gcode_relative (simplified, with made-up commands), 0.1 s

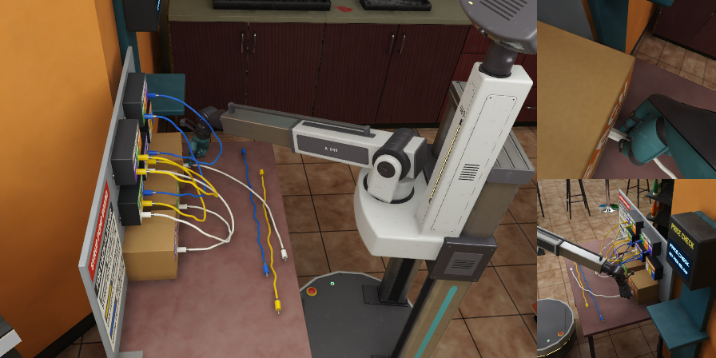R 754 -364 804, 24 59 -77, 13 -80 -58, 7, tips 11 36 122, 21 58 122, 4 58 123, -8 29 64, -17 31 56. Base. Camera 447 1151 2095, -1 -75 -66, -100 -4 6

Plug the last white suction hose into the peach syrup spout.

G91 G1 X3.1 Y2.0 Z-0.7 A0.2 B-0.1 C-0.7 S0.0
M100 (base) 0.0 -0.1 -0.1
